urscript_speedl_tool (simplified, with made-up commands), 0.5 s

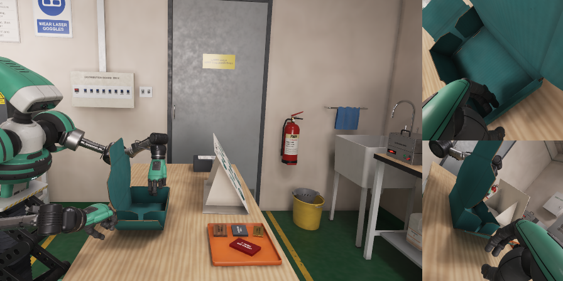R -302 458 855, 21 87 44, 38 -49 79, 19, tips 15 30 124, 24 63 126, 6 64 125, -10 40 66, -21 39 59. L -230 481 1278, -1 92 39, -1 -39 92, 31, tips 15 -24 124, 24 -71 125, 6 -71 125, -10 -41 63, -22 -40 56. Base. Camera 546, 1 20 98, 100 -3 0

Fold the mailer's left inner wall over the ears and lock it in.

right: speedl(in_tool([0.000, 0.000, 0.000, 0.00, 0.00, 0.00]), a=5)
right: rq_move(203)
right: set_thumb([0.000, 0.000, 0.000])
right: set_index([0.000, 0.000, 0.000])
right: set_middle([0.000, 0.000, 0.000])
right: set_ring([0.000, 0.000, 0.000])
right: set_little([0.000, 0.000, 0.000])
left: speedl(in_tool([0.002, 0.001, 0.007, 0.54, 0.03, -0.05]), a=5)
left: rq_move(167)
left: set_thumb([0.000, 0.000, 0.000])
left: set_index([0.000, 0.000, 0.000])
left: set_middle([0.000, -0.001, 0.002])
left: set_ring([0.000, 0.000, 0.004])
left: set_little([0.001, 0.000, 0.004])
set_base([0.000, 0.000, 0.000])
